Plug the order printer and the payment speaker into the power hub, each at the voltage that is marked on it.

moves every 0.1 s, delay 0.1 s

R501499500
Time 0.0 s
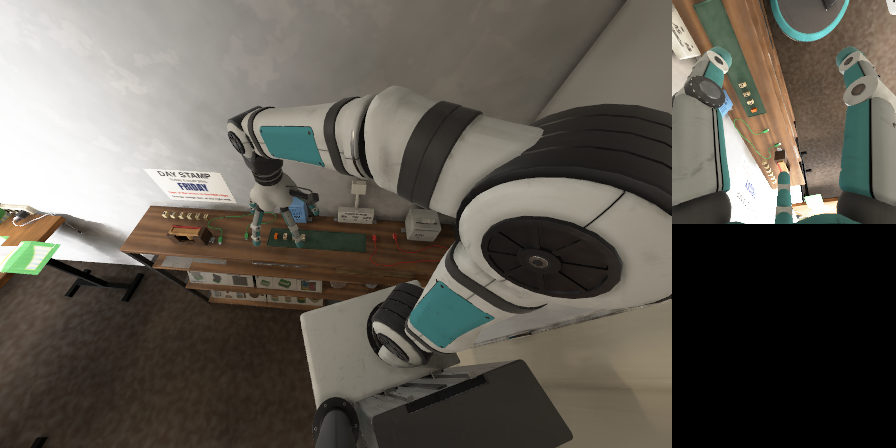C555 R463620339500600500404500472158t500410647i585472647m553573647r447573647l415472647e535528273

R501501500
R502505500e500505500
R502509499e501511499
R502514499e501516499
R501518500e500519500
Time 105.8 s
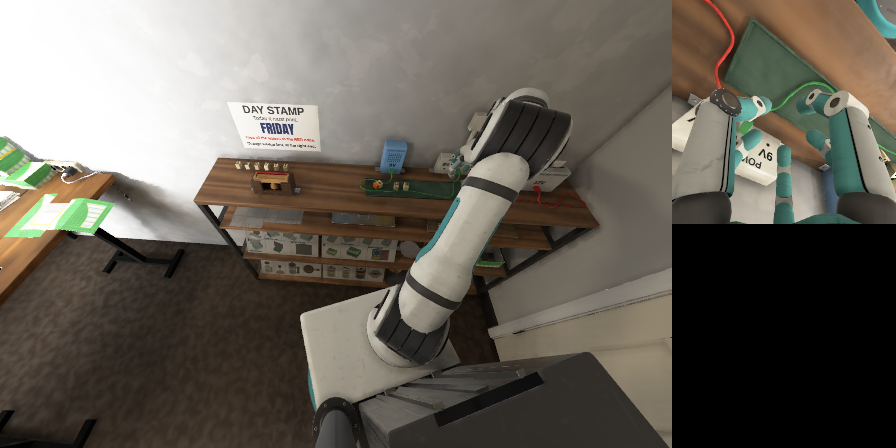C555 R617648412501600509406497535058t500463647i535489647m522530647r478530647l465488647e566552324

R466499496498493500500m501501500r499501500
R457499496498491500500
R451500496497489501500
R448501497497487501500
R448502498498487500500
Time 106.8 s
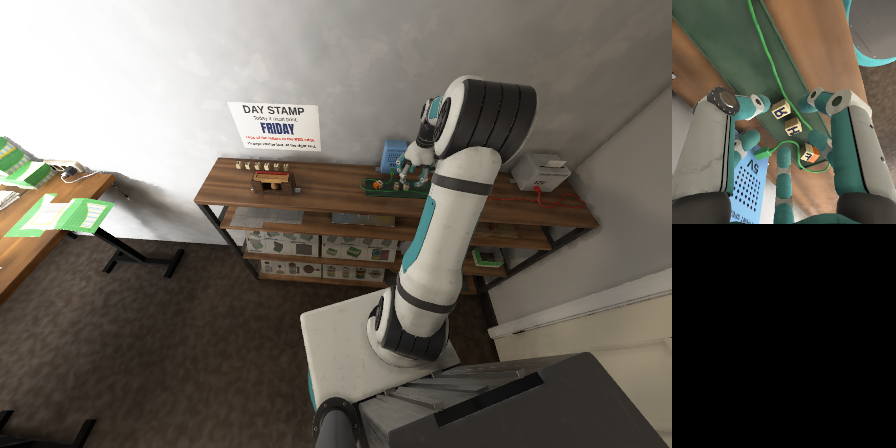C555 R566651411499600501400500491060t500462647i536488647m523531647r478530647l464488647e545543321

R456506504499488499500
R464507505499490500500
R472506506500492500500
R481505505500494500500
R487503503500496500500
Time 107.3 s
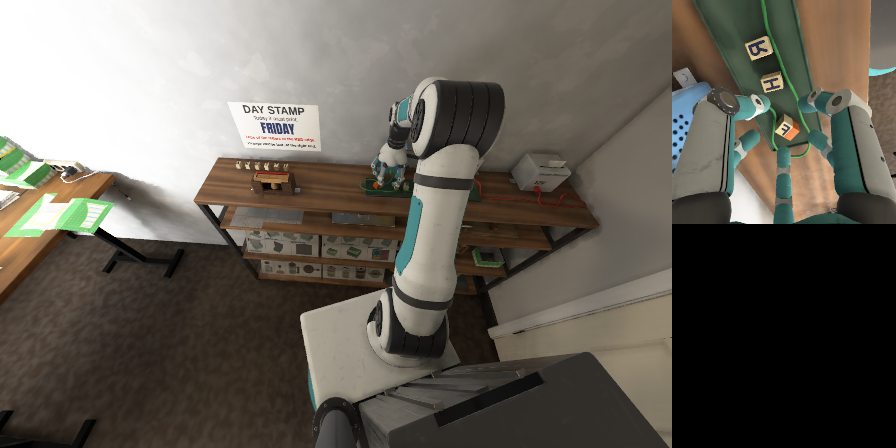C555 R548655414501600500404501474060t500462647i536488647m523531647r478530647l464488647e539545324

R494502501
R499500500
hold
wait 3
R501500500
hold
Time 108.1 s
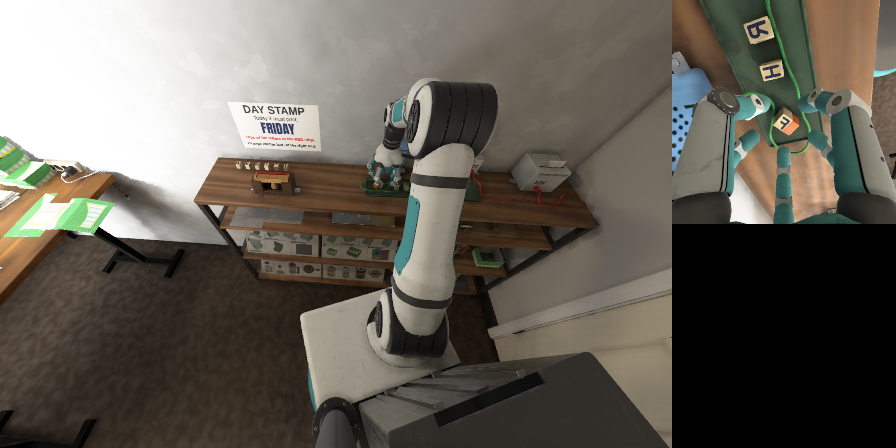C555 R546655415501600500404501472060t500462647i536488647m523531647r478530647l464488647e538545325

hold
R501499499
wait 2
R497500499500501501500t500504500i496501500m498497500r502497500l503501500
R494502499500503501500t500505500i495502500m497496500r503496500l505502500
R492505500501503500500t500505500m497496500r503496500
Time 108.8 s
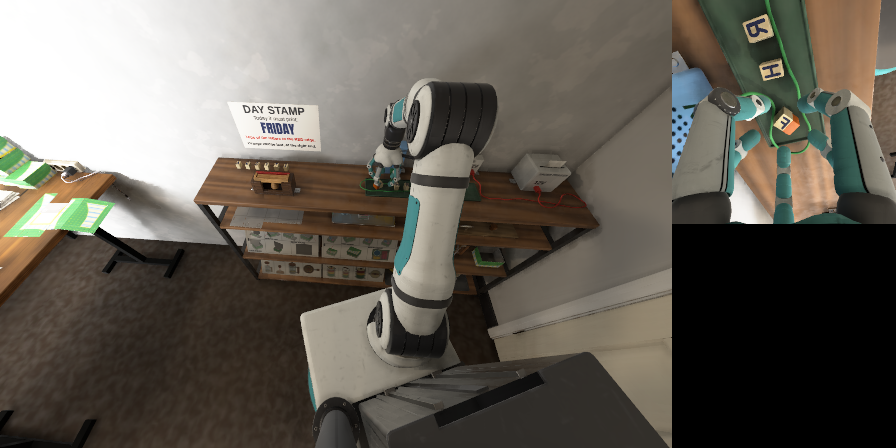C555 R545656415500600500403500474055t500465647i533489647m521529647r479528647l466489647e538545326

R492507500501503500500t500502499i497501499m498497499r502497499l503501499
R495509499t500506498i492502497m495493497r505494497l507502497
R499510499t500501500i498500500m499499500r501499500l501500500
R501510499t500503499i496501499m497497499r503497499l504501499
R501509499t500499501i502500501m501502501r499502501l498499501
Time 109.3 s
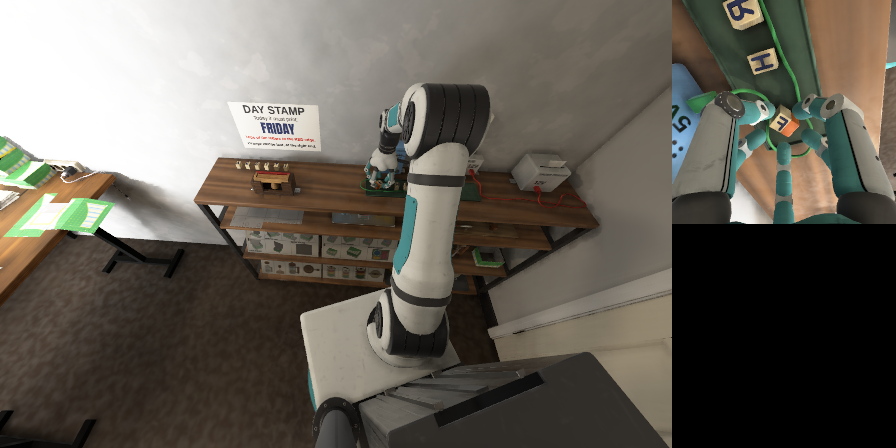C555 R543661415500600500403500477044t500470646i528491646m517524646r482524646l471490645e538547327

R500507499t500502501i499500501m499499501r501499501l501501501
R500504500t500501500i499501500m499499500r501499500l501500500
Rt500505498i493502498m495494498r504494498l507502498
Rt500502500i499501500m499499500r501499500l501500500
Rt500502501i498501501m499498501r501498501l502501501
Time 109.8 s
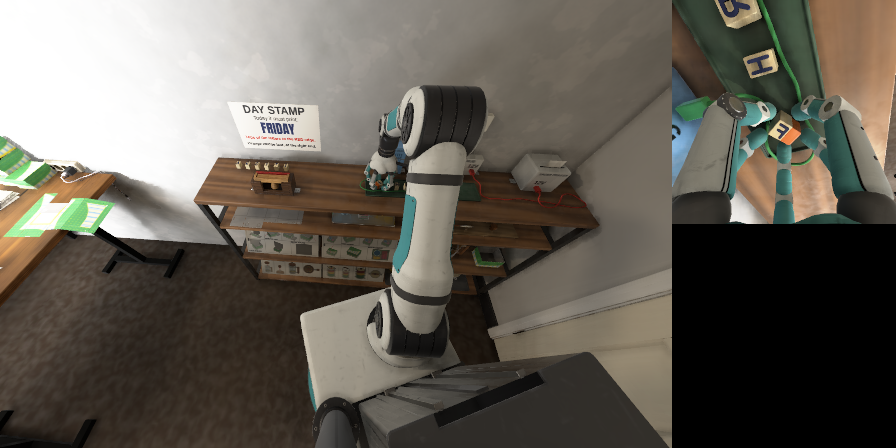C555 R543664415500600500403500477036t500474645i524492645m515521645r485521645l475492645e538548328

Rt500499501i500500501m500500501r500500501l499500501
Rt500504499i494502498m496494498r504495498l506502498
Rt500501500i499500500m500499500r500499500l501500500
Rt500502499i498500499m499498499r501498499l502501499
Rt500504498i495501498m497496498r503496498l504502498
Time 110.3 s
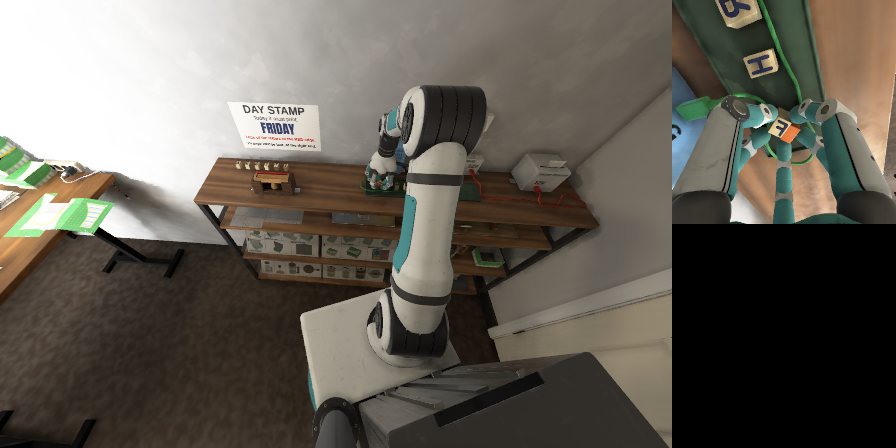C555 R543664416500600500403500477032t500475646i522493646m514519646r486519646l477492645e538548328

Rt500507497i491503496m494492496r506492496l509503496
Rt500507497i491503496m494492495
hold
Ri494502497r505497497l505500498
Rr505497498l504499499
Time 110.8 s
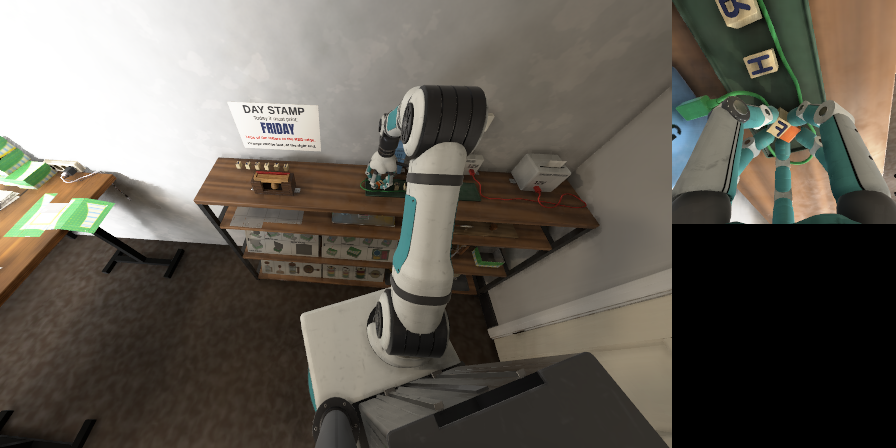C555 R543664416500600500403500477027t500477645i519494644m512517644r487515644l481495643e538548328

Rm495493497
Rr505498498
hold
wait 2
Ri494501497r506498497l505498498
R500499499500501500500
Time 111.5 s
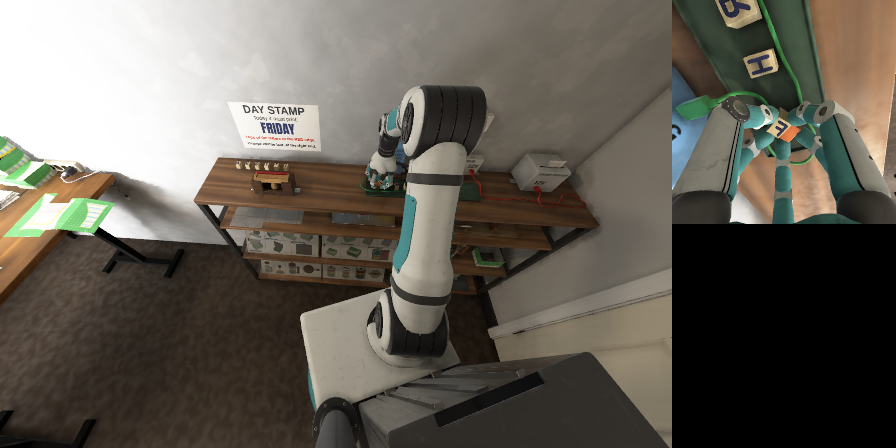C555 R543664416500600500403500477027t500477645i519494644m512517645r487515644l481495644e538548328

R500499499500504500500
R500499499500507500500
R499499498500509500500
R498499498500511500500t500507497m495493495r506499498l505497498
R498499499500513500500
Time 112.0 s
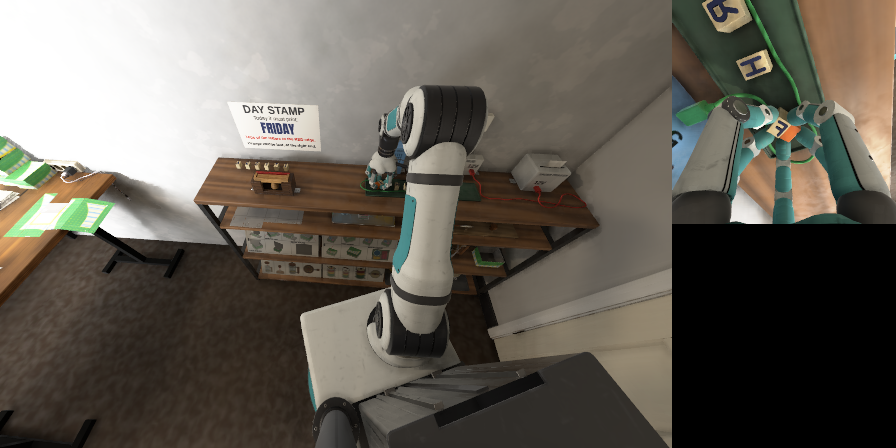C555 R542664415500600500401500488027t500477645i519494644m513517645r488515644l481495644e537547328

R499499499500514500500
R499499498500515500500
R498499498500516500500
R498499499500515500500
R498499499500514501500
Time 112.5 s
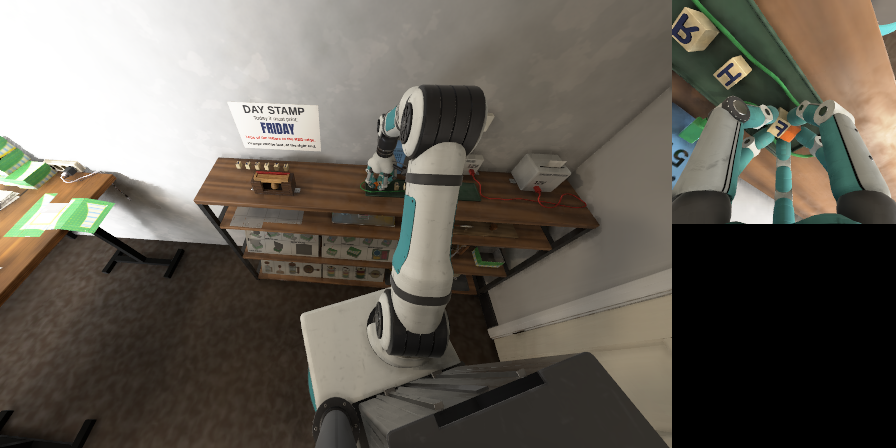C555 R541664415500600500401500516027t500477645i519494644m513517645r488515644l481494643e537547328

R499499498500514501500
R499499498500513500500
R499499499500510500500i493502497m495493496r506500499l504496499
R499499499500507500500
R500500499500504500500
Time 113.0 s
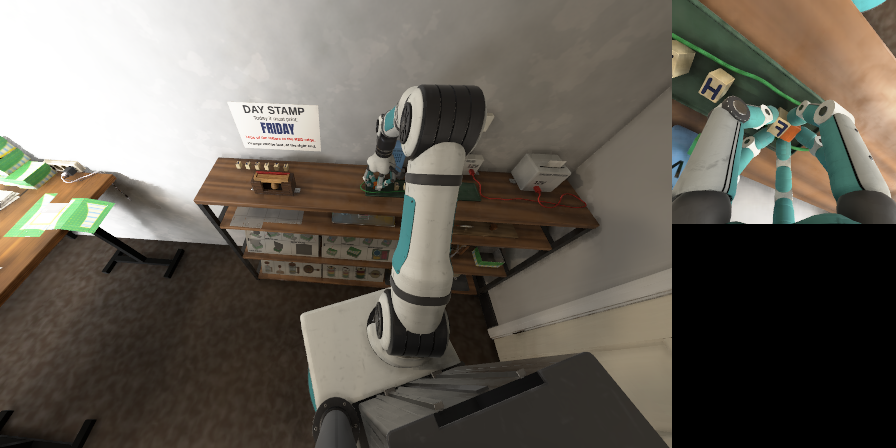C555 R540664415500600500408500538027t500477645i519494644m513517645r488516644l481494644e537547328

hold
R500499499
hold
hold
Rt500506497i495501497m496495497r504499498l504498498
R501500499t500502499i498500499m499498499r501500499l501499499
